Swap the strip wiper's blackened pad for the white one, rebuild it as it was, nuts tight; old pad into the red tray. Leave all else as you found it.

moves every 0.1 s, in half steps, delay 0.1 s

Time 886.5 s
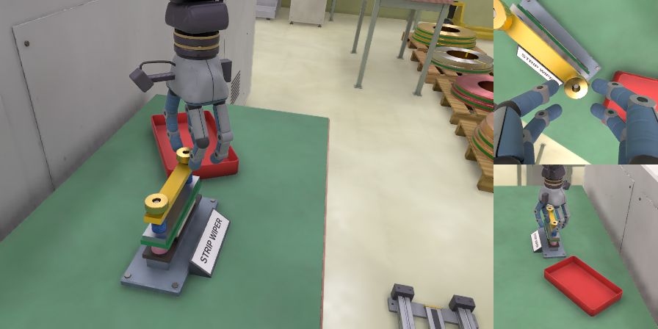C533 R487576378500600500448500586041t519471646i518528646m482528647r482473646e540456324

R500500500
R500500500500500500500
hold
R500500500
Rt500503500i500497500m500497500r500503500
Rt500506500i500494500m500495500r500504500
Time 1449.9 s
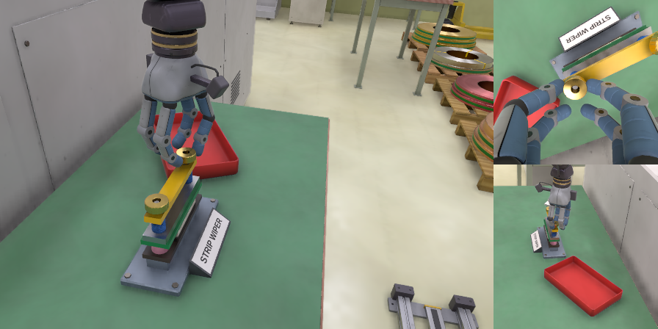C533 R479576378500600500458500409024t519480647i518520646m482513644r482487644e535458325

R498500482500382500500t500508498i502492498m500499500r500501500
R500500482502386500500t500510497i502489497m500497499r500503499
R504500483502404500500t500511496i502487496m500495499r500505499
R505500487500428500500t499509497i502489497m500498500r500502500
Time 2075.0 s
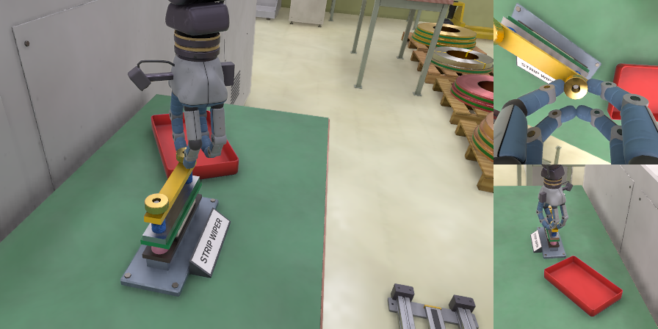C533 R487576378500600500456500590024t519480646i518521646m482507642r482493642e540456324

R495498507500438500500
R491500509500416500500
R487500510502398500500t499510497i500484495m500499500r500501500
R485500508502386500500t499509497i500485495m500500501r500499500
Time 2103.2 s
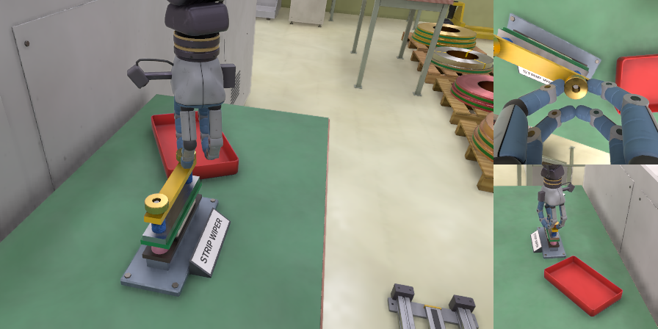C533 R487576377500600500467500595024t519481646i518521646m482506642r482493642e540456324

R495498511500428500500t499510496i500486495m500500501r500500501
R493498513502410500500t499508497i500488496m500502501r500498501
R489500511502398500500t499507498i500491498m500504502r500496502
R485500508502394500500t499506498i500493498m500506501r500494501
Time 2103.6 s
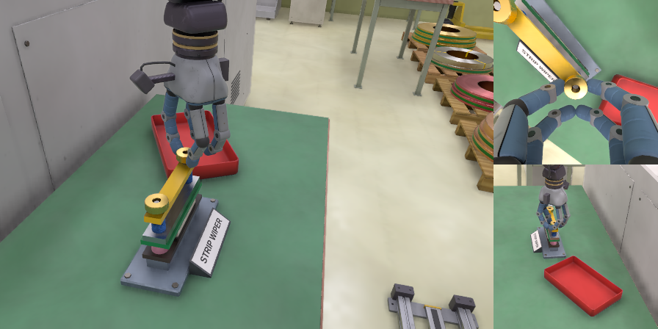C533 R486576379500600500424499565025t519480647i518521646m482507643r482492643e539457325

R485500508500394500500t499505498m500505501r500495501
R485500506500394500500i500494498m500504501r500496501
R484500502502394500500t499507498i500492498m500500501r500499500
R484500498502394502500t499511496i500488496m500495498r500505498
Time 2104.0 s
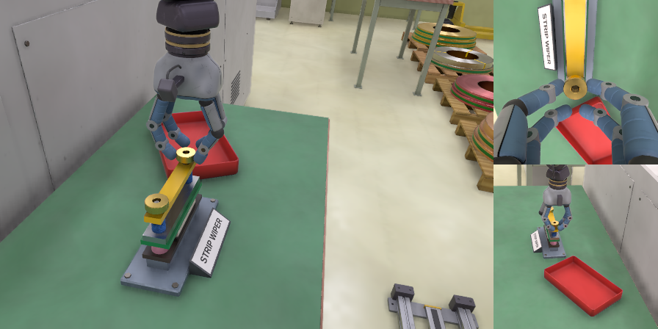C533 R483576380500600500400500497025t519479647i518520646m482513644r482486644e537458326

R485500496500394500500t500514495i500484494m500490496r500510496
R485500492500394500500
R485498492502394502500m500495498r500505499
R488498487502394502500t499510497i500488496m500501501r500499501
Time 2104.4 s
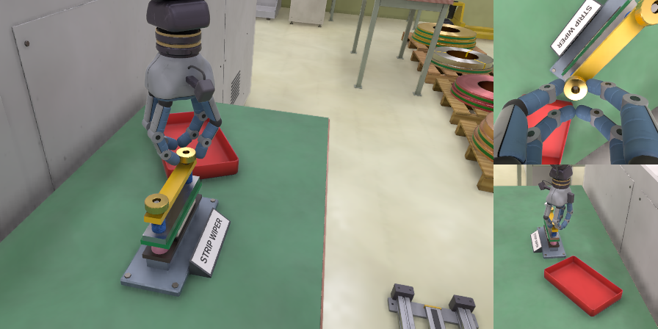C533 R481576379500600500422500438024t519480646i518520646m482506642r482493642e536458326

R492498485502394500500
R492500485500394500500
R498500482500394500500t499508498i501492498m500503501r500497501
R500500484500394500500i501492498
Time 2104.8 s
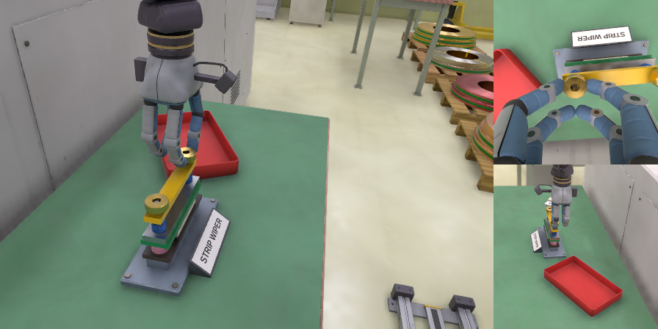C533 R479576376500600500493500400024t519480647i518520646m482507643r482492643e535458324

R498500484502404500500i501493498m500504501r500496501
R503500488500420500500t499506498i501495499m500505502r500495502
R503500492500446502500i501494498
R504500496500474500500t499507497i501493498m500502500r500498500
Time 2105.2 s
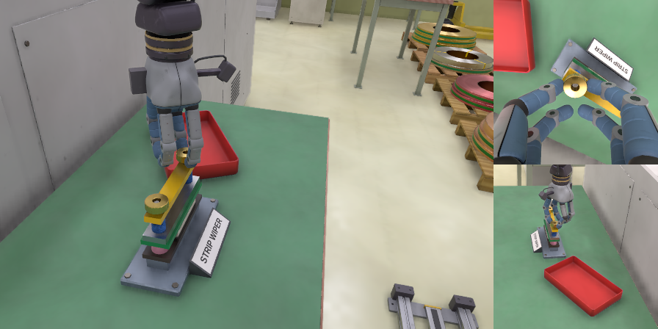C533 R479576373500600500553500415025t519480647i518521646m482512644r482487644e536457322

Rt500508497m500499499r500501499
Rt500509497i501491498m500497499r500503499
Rt500512496i501487496m500493498r500507498
R500500500500504500500t500506498i500493498m500497499r500503499
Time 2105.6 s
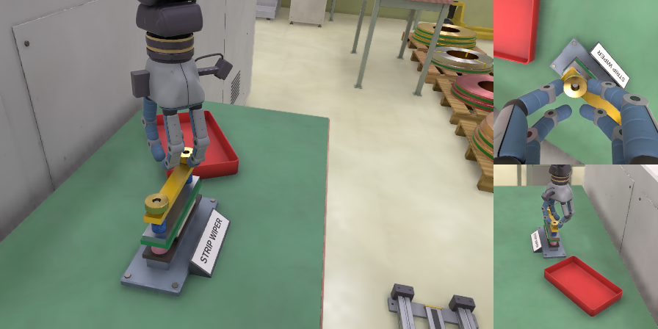C533 R480576373500600500558500419025t519480647i518520646m482512644r482487644e536457322

R500500500500510500500t499500500i500501500m500502501r500498501
R498500502500520500500t500499500m500505501r500495501
R496500504500534500500t500499500i500501500m500505501r500495501
R497500508498560500500i500501500m500504501r500496501
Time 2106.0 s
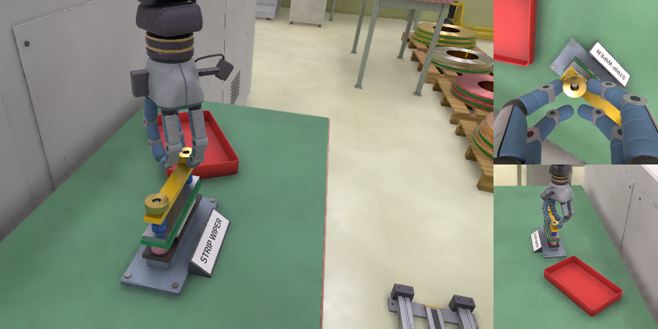C533 R479576373500600500552500415027t518478647i518521647m482511644r482488644e536457322

R497500512498588500500t500499500i500502500m500503500r500497500
R500500516500608500500t500496500i500505500m500506501r500494501
R500500518500614500500t500493499i500507500m500511501r500490501
R504500518500616500500i500505500m500511502r500490502
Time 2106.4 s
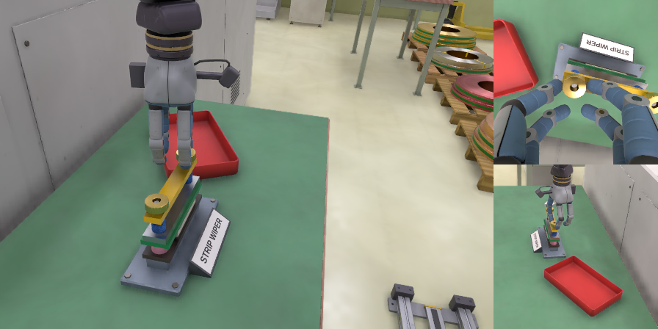C533 R479576376500600500489500401033t519475647i518524647m482516645r482482645e535458324

R508502515498616500500t500498500m500509502r500492502
R512500513498616500500m500506501r500495501
R514500513498616500500
R515500508500616500500t500501500
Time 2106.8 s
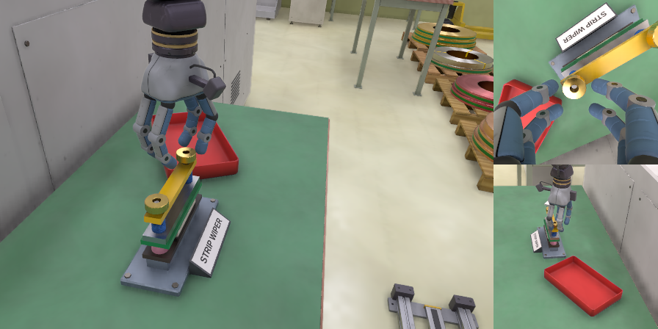C533 R481576379500600500421500439041t519471647i518528647m482527647r482473647e536458326

R517502506500616498500
R518500502498616498500
R518500498498616500500
R517500494500616500500
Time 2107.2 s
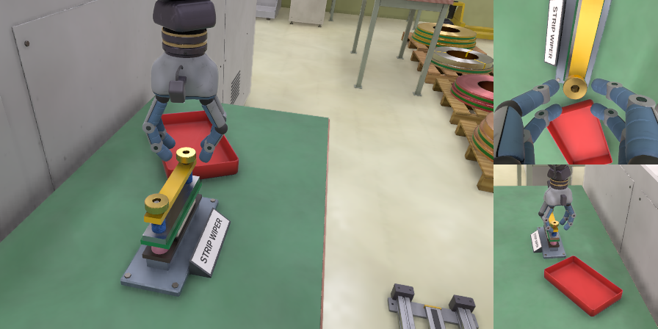C533 R484576380500600500400500506040t519472647i518528647m482528647r482472646e537458326

R515500492500616500500
R513500488500616500500
R509500487500616500500
R506502483498616500500
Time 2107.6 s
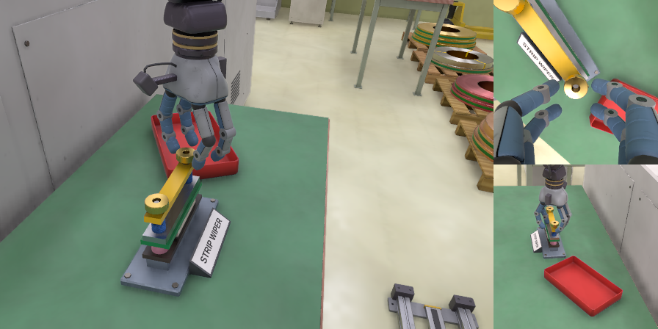C533 R487576378500600501444499583040t519472647i518528647m482528647r482472646e540456324

R504500483498616500500
R502498482498616500500
R498500482498616500500
R494500485500616500500
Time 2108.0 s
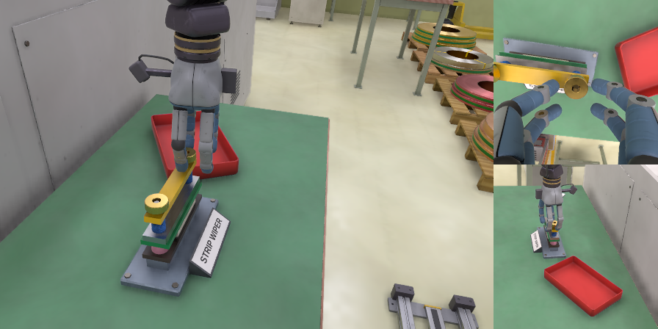C533 R488576375500600500522500598040t519472647i518528647m482528647r482472646e540455322

R488500485500616498500
R486500487498616498500
R485502490498616500500
R485500494500616500500
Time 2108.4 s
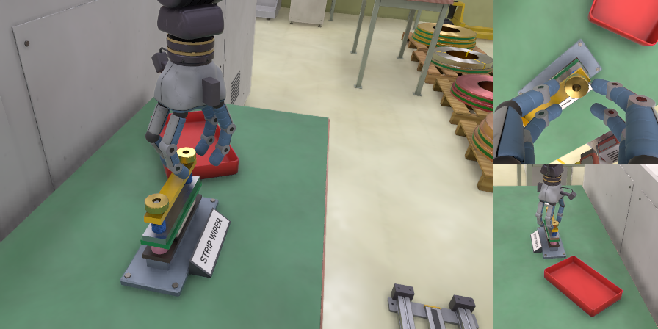C533 R486576372500600500580500560040t519472647i518528647m482528647r482472646e539455321

R483500496500616500500
R482500500498616500500
R482500504498616500500
R487500506500592500500
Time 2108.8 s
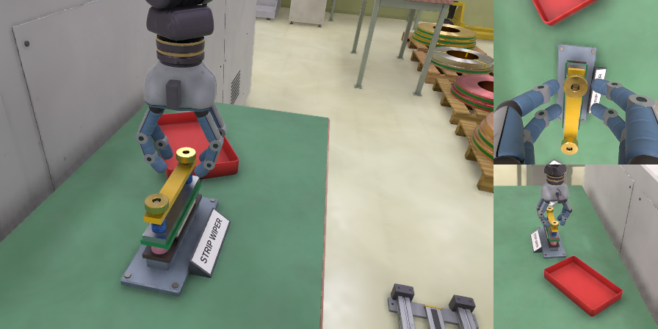C533 R482576371500600500596500473040t519472647i518528647m482528647r482472646e537456321

R494500503500548500500
hold
R500500500
hold
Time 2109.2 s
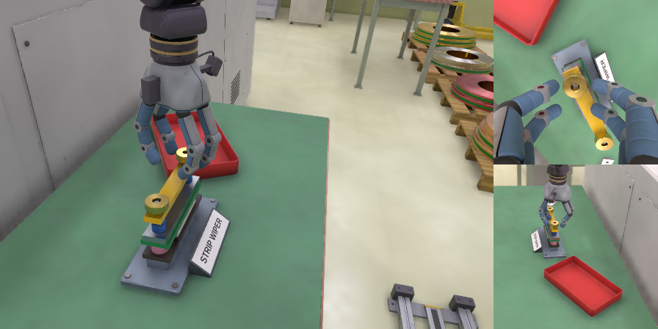C533 R481576372500600500583500445040t519472647i518528647m482528647r482472646e537456322

Rt500504500i500496500m500497500r500503500
Rt500506500i500495500m500493500r500505500
Ri500495500m500495500
Rt500506500i500495500m500495500r500505500
Rt500505500i500495500m500495500r500505500
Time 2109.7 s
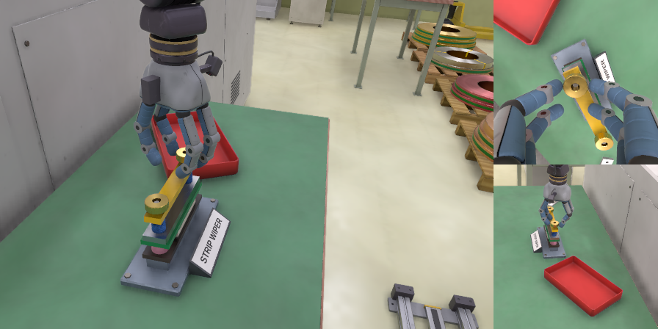C533 R481576372500600500583500445030t519478647i518524647m482523647r482477646e537456322

Rt500501500i500495500r500505500
Rt500504498i500494498m500495498r500504498
Rt500509497i500488496m500491497r500509497
Rt500513495i500484493m500486494r500513494
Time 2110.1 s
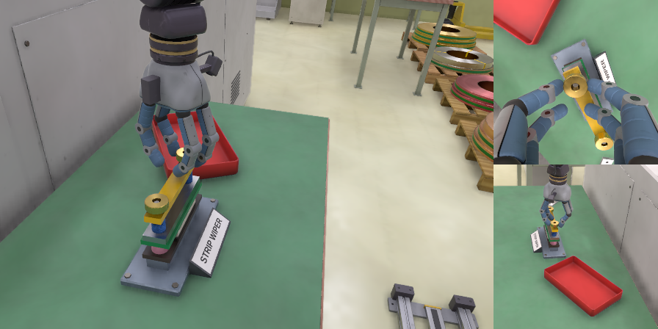C533 R481576372500600500584500445027t519479647i518521647m482519646r482481646e537456322

Ri500484494m500489496r500511496
R502500500500496500500t500514495i500483494m500491497r500509497
R502500500500486500500m500496499r500504499
R504500498500470500500
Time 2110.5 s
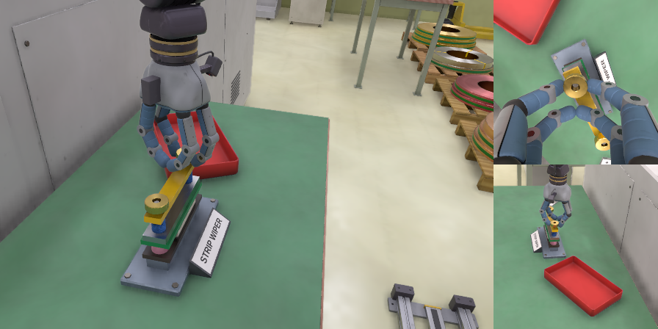C533 R481576372500600500585500447024t519480646i518520646m482506642r482493642e537456322

R508500497500450500500t500512496m500499500r500502500
R512500497502426500500t500511496i500485495m500500501r500500501
R516500498502402500500t499510497i500486496m500501501r500499501
R518498500502388500500t499509497i500488496m500502500r500498500
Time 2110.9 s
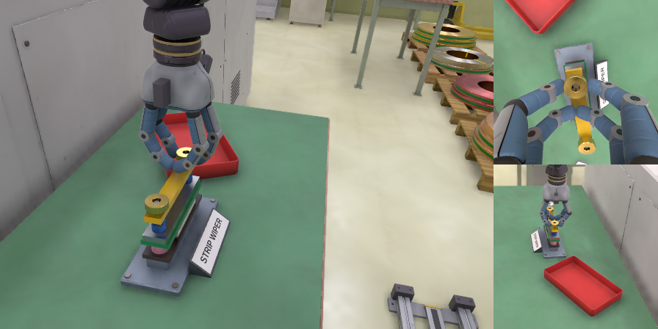C533 R483576372500600500599500484024t520480646i518521646m482507643r482493643e538455321

R518500502500382500500i500489497m500503501r500497501
R517500506500382500500t499507498i500493498m500505502r500495502
R513500511500380500500i500491498
R512498513502380500500t499506498i500492498
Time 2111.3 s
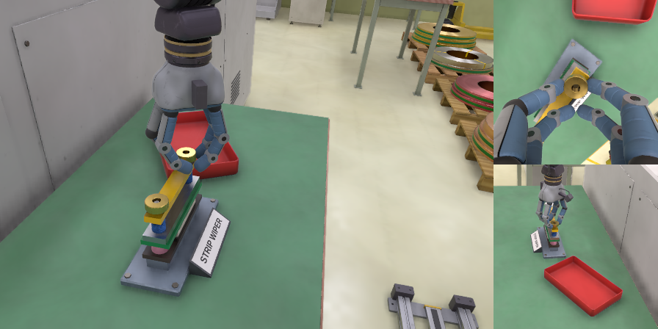C533 R486576372500600500579500561025t519480647i518521647m482511644r482489644e540455321

R508500515502382500500m500502500r500498500
R506500517500382500500
R502500518500382500500i501490497m500500499
R500500518500380500500t500507498m500499499r500501499
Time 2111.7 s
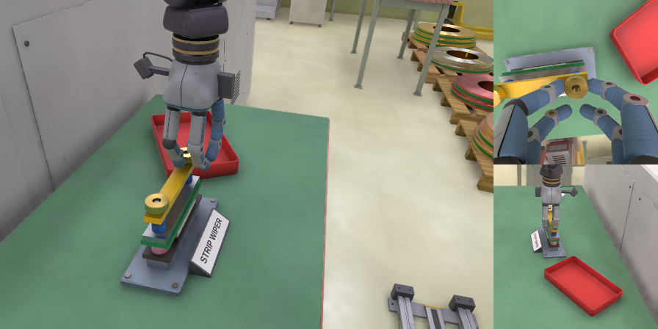C533 R487576376500600500509500600025t519480647i518521647m482513644r482487644e540455323

R498500516502380500500t500510497i500486495m500495498r500505498
R492500515500382502500t500507498i500489497m500499500r500502500
R489500513500382500500i501491497m500501501r500499501
R487500512502382500500i501490497m500501501r500499501
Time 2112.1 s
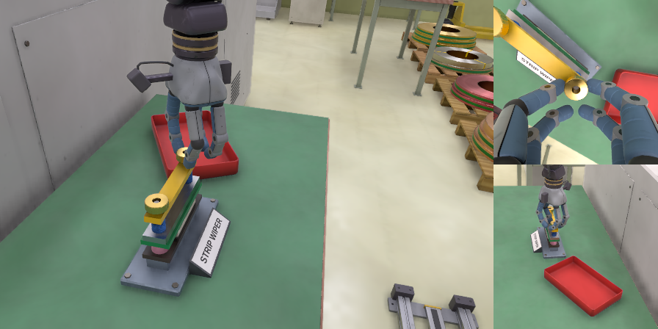C533 R487576379500600500433500574024t519480647i518521647m482510643r482489643e539457325

R483500508502380500500t499506498i501492497m500503501r500497501
R483498508502380502500m500502500r500499500
R482500502500380500500t499505499i501494498m500503501r500497501
R482498498502382500500i501494498
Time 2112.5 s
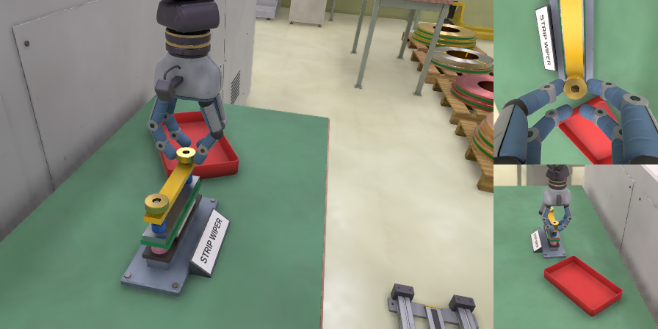C533 R483576380500600500400500500025t519480647i518520646m482513644r482487644e537458326

R481500494502382500500t499508498i501491498m500498500r500501500
R485500490500382502500t500506498i501493498m500499500r500499500
R484500488500380502500t500508497i501493498r500501499
R490500483500380500500t500506498i501495498m500502500r500498500
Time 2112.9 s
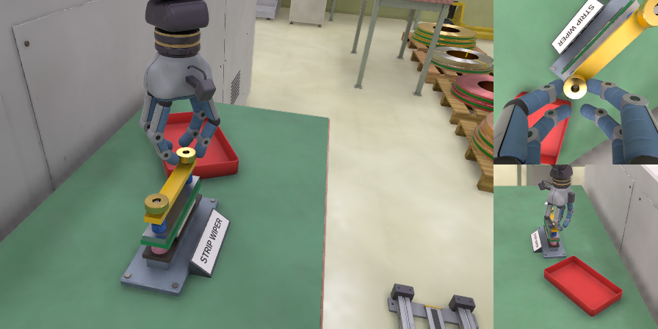C533 R480576379500600500425500434025t519479647i518520646m482513645r482486645e536458325

R492498483502382500500i501495498
R496500482502382500500t499508497i501493498m500500499r500501500
R500500482500382502500t499510497i501490497m500496499r500505499
R500500484500394502500t499512496i501487496m500493498r500507498
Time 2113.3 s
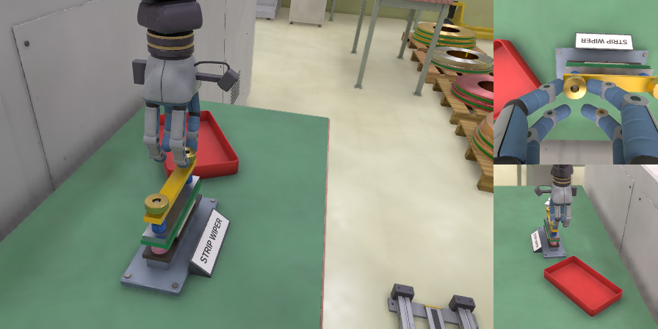C533 R479576376500600500498500400025t519479647i518520646m482514645r482485645e535458324

R504500485500416500500t499511497i501488497m500495499r500505499
R503500490500444500500t499511496i501487496m500496498r500504498
R501500494500474500500i501487496m500498499r500501499
Rt500510497i501489497m500501500r500499500
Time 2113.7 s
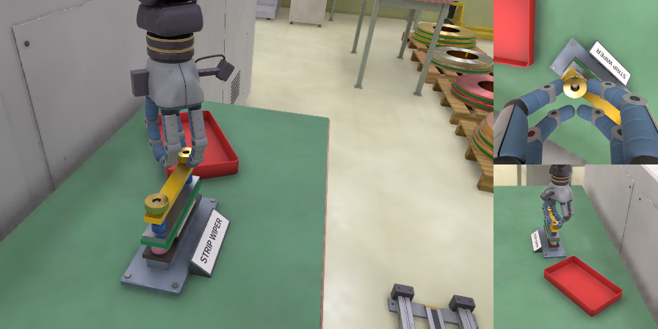C533 R480576373500600500557500418024t519480647i518520646m482508643r482492643e536457322

Rt500509497i501492497m500503501r500497501
R500500500500500500500t499508498i501493498m500504502r500496502
Ri501493499m500504502r500496502
Ri502493498
R500500500500504500500t500504499i501496499m500500499r500500499
R500500500500510500500t501500500i500500499m500498499r500502499
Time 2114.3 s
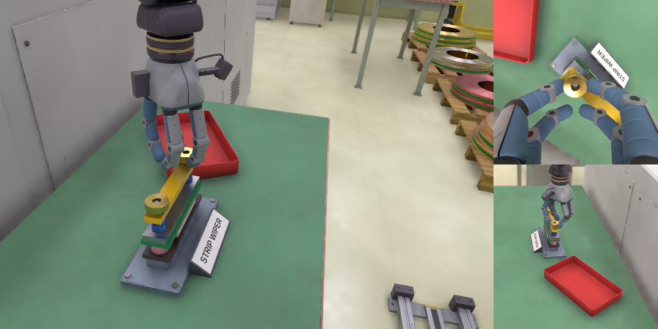C533 R480576373500600500558500419025t518480647i518520647m482512644r482488645e536457322

R498500502500520500500t501499500m500499499r500501499
R498500504500534500500i500501500
R497500508500560500500t500499499i500501500m500501500r500499500
R497500512498588500500i500501500m500502500r500498500
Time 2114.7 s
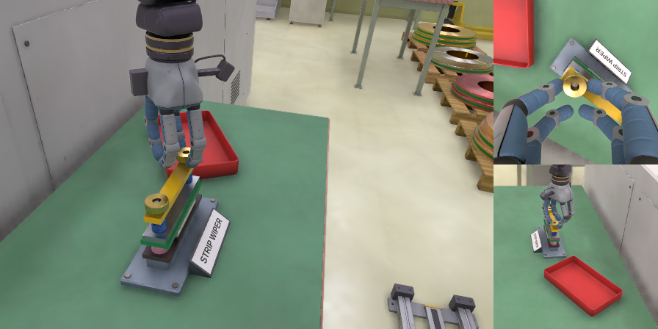C533 R479576374500600500542500409028t519477648i518522646m482511643r482489643e536457323

R498500516498608500500t500496499i500505500m500506500r500494500
R502500518498616500500t499493499i500508500m500513502r500487502
R504500518500616498500i500506501m500513503r500487503
R508502517500616498500t499498500i500503500m500511502r500489502
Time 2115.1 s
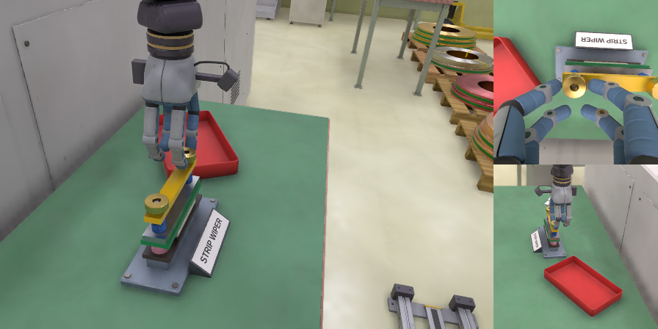C533 R479576377500600500469500405039t519472646i518527646m482519644r482481644e535458325

R510502515500616500500m500506501r500494501
R514500513500616500500m500504501
R515498506498616500500
R517500504498616500500
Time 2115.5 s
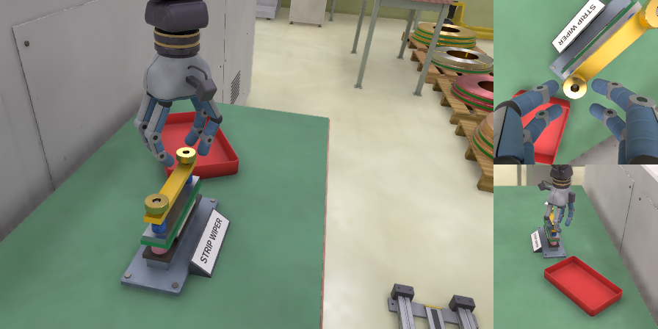C533 R481576380500600500415500448041t518471647i518528646m482527646r482473646e536458326

R518500502500618500500
R518502498500618500500r500499501
R517500494498616500500
R515500492498616500500
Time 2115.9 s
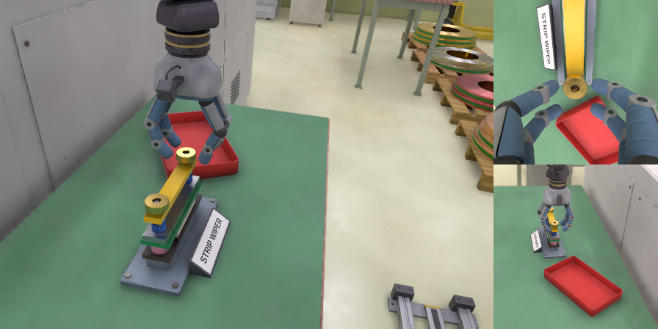C533 R485576380500600500407500537041t518472647i518528646m482528647r482472646e538457325

R513500488498616500500
R510500485500616500500
R507500487500592498500
R503500494500548498500
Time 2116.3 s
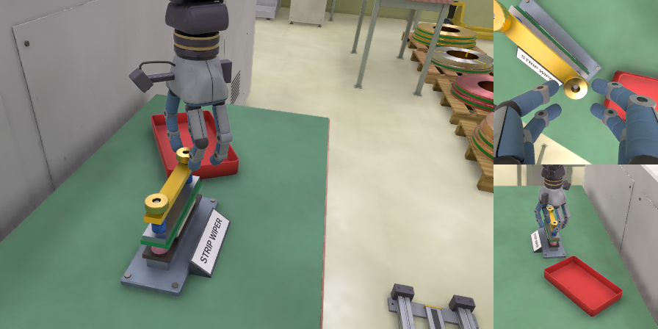C533 R487576377500600500462500592041t518472647i518528646m482528647r482472647e540456323

R500500500500514500500
hold
R500500500
Rt500503500i500497500m500496500r500504500
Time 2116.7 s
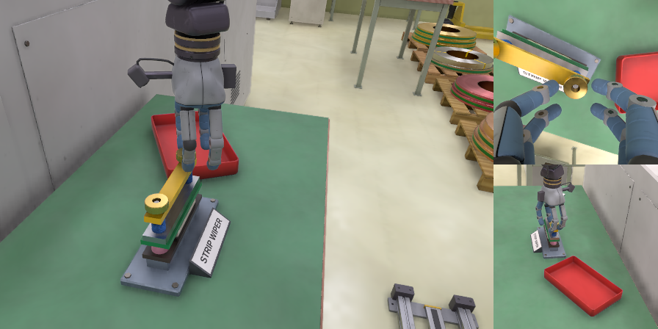C533 R488576377500600500473500596041t518472647i518528646m482528647r482472647e540455323

Rt500507500i500493500m500495500r500506500
Ri500490500m500495500
Rt500505500i500495500m500495500r500506500
Rt500505500i500499500m500495500r500506500
Rt500502499i500497499m500497499r500503499
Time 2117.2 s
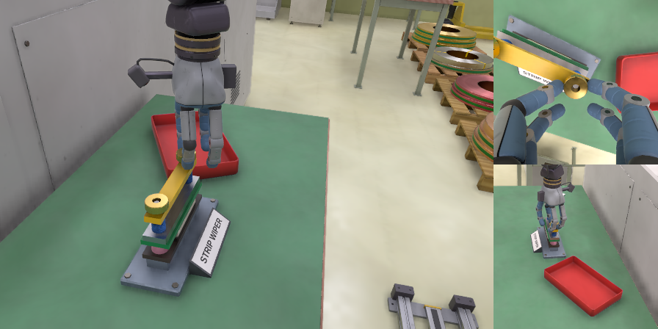C533 R488576377500600500473500596028t518478647i518522647m482523647r482478647e540455323

Rt500506498i500490497m500492497r500508497
Rt500509496i500483494m500487495r500513494
R500500500500496500500t500511496i500482494m500487495r500513495
R500500502500486500500t500512496i500481493m500490496r500510496
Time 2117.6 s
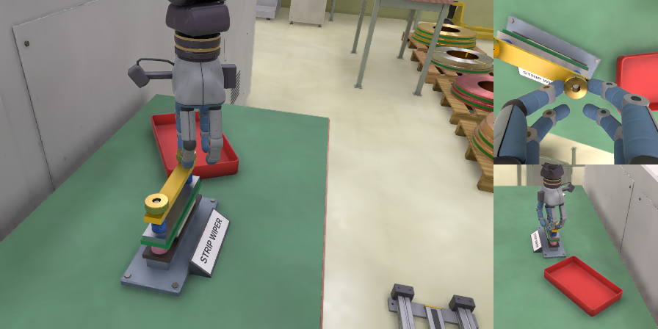C533 R488576377500600500473500596025t518480646i518521646m482515644r482486644e540455323

R498498504500468500500i500482494m500495499r500505499
R497498506500448500500
R495500509500428500500
R491500511500410500500
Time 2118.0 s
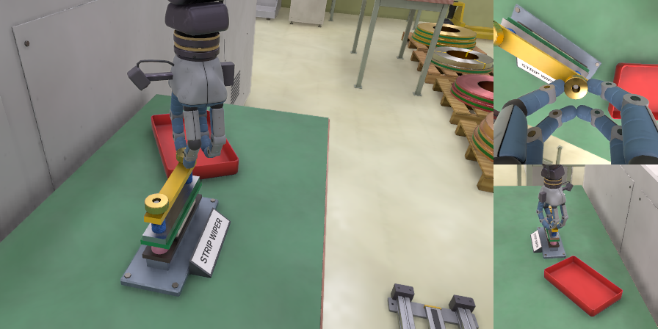C533 R487576378500600500454500589024t519480646i518521646m482507642r482494642e540456324

R489500509500400500500
R487500508500396500500t500510497i500484495m500499500r500501500
R487498508502394502500t499509497i500485495m500500499r500500499
R485498508502392502500t499508497i500486496m500501500r500499500
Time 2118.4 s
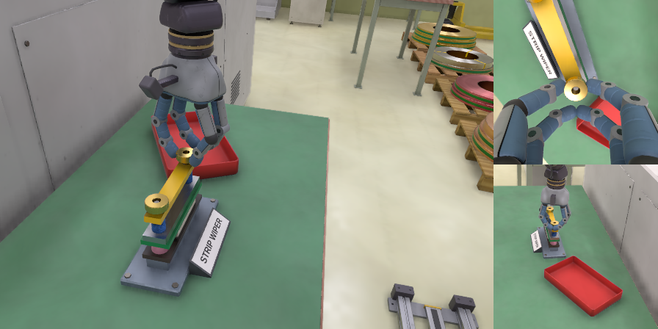C533 R485576379500600500406500534024t519480646i518520646m482507643r482493642e538457325

R484500502502394500500t499508497i501488496m500502500r500498500
R484500500502394500500m500502501r500498501
R486500498502394500500t499510497i501487496m500500501r500500501
R485500494500394500500t499512496i501484495m500497499r500503499
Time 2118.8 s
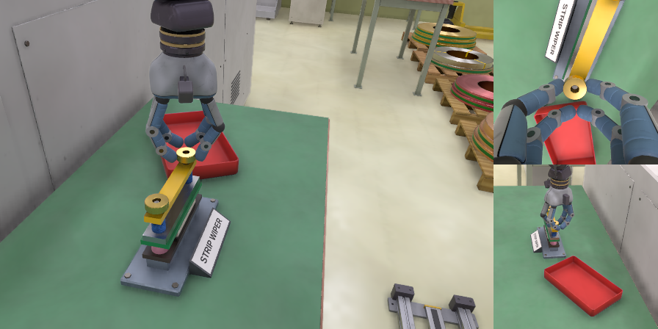C533 R482576380500600500408500461024t519480646i518520646m482509643r482492642e536458326

R485500492500394500500i501484494m500496498r500504498
R488500487500394500500t499510497i501487496m500500499r500501500
R492498485502394502500i501486495
R492498485502394502500i501487496
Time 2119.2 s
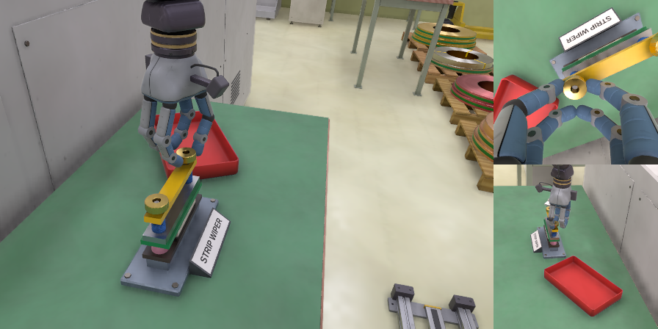C533 R479576378500600500457500409024t519480647i518520646m482508642r482493642e535458325

R498500482500394500500i502487496
R500500484500394500500t499510497i502488496m500500501r500499500
R500500486500402502500i502489497m500501501
R505500487500420502500t499509497i502490497r500498500
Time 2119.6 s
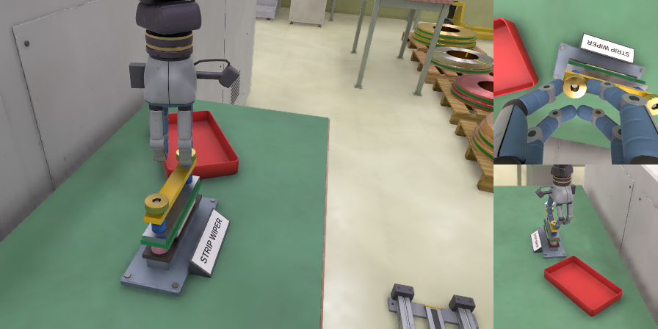C533 R479576375500600500529500404024t519479647i518520646m482509642r482493643e536457323

R503500492500446500500t499509497i502490497m500502501r500498501
R504500496500474500500t500507497i502492497m500504501r500496501
Ri502492497m500503501
Ri502492497
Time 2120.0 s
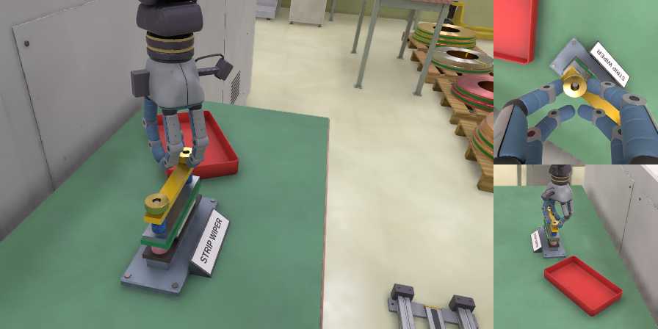C533 R480576373500600500558500418025t519479647i518519646m482511644r482490643e536457322

Rt499511496i502488496m500497499r500503499
R500500502500502500500t500506498i501494498m500498499r500502499
R498500502500508500500t500500501i500500501m500500499r500501500
R498500502500520500500t500499500i500501500m500502500r500498500
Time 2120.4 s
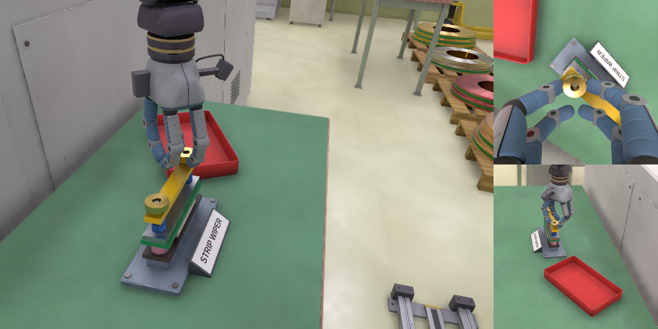C533 R479576373500600500556500417025t519479647i518520646m482510643r482490643e536457322

R496500504500536500500t500499500m500503501r500497501
R497500508500560500500t500499500i500501500m500503501
R498500514500588498500t500499500i500501500r500497501
R500500516500606498500t500495500i500505500m500506501r500494501
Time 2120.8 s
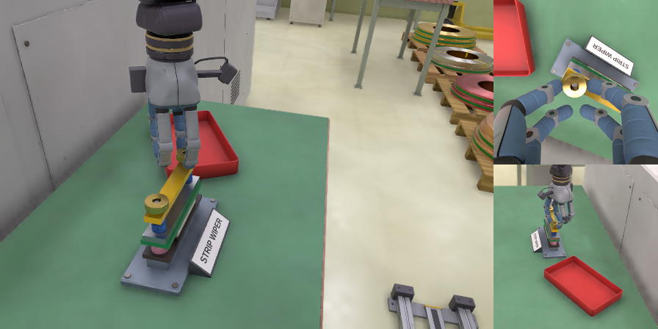C533 R479576374500600500528500404029t519477647i518522647m482513644r482488644e536457323

R500502518498614500500t500493500i500506500m500511502r500488502
R504500516498616500500t500495500m500512502r500487502
R508500515498616500500t500499500i500503500m500510502
R512500513500616500500r500494501
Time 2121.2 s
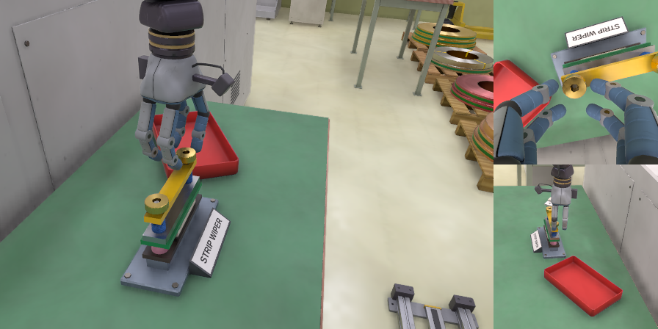C533 R480576378500600500442500418040t519471647i518527647m482524646r482476646e535458325

R514500513500616500500m500503501
R515500508500616500500
R517500506498616500500m500501500r500499500
R518500502498616500500r500499500
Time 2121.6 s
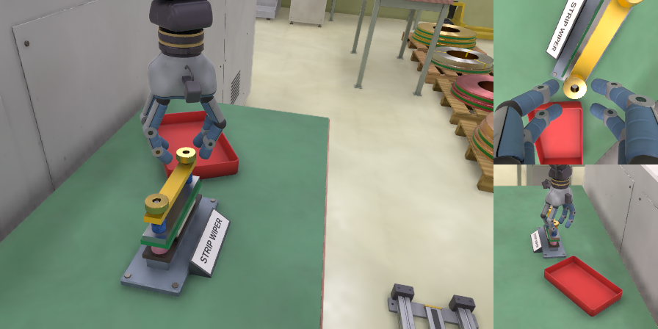C533 R482576380500600501403500476040t519472647i518528647m482527647r482473646e537458326

R518500498498616498500
R515500494500616498500
R515502492500616500500
R513500488500616500500
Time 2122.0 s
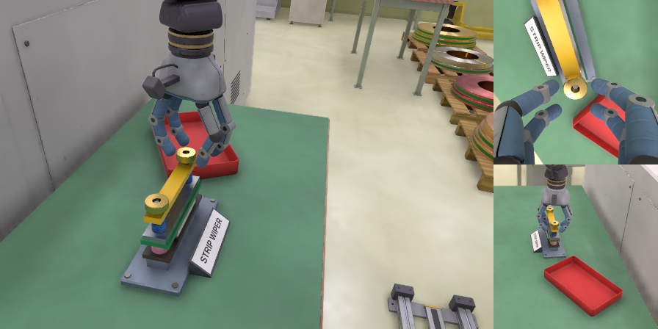C533 R486576379500600500422500562040t519472647i518528647m482528646r482472646e539457325

R511500487498616500500
R506500483498616500500
R504500483498616500500
R500500482500616500500
